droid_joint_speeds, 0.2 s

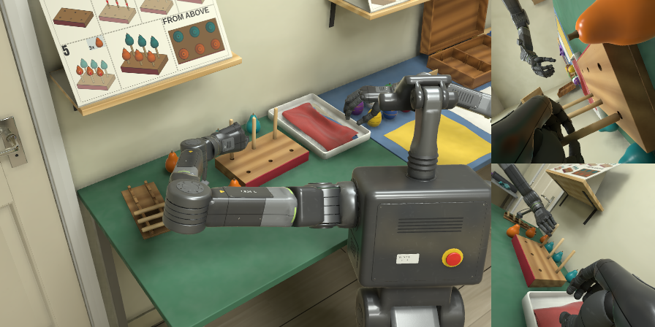R joints 112 34 -86 96 130 -36 -38, 542 55 127, 6 49 -87, 10 86 50, 26, tips 15 26 125, 21 67 126, 4 68 125, -12 68 122, -27 69 109. L joints 66 115 -64 116 12 33 1, 480 430 115, 95 2 -30, -2 100 -1, 2, tips 18 -34 106, 18 -57 108, 7 -44 67, -10 -41 60, -21 -40 55. Torso joints 108. Base. Camera -870 431 1083, 78 -2 -62, -3 -100 0

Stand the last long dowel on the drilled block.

[0.00, 0.00, 0.00, 0.00, 0.00, 0.00, 0.00, 0.72, 0.000, 0.000, 0.000, 0.000, 0.000, 0.000, 0.000, 0.000, 0.000, 0.000, 0.000, 0.000, 0.000, 0.000, 0.000, 0.00, -0.01, -0.01, 0.00, 0.00, -0.01, -0.01, 1.00, 0.000, 0.000, 0.000, 0.000, 0.000, 0.000, 0.000, 0.000, 0.000, 0.000, 0.000, 0.000, 0.000, 0.000, 0.000, 0.000, 0.000, 0.000, 0.00]
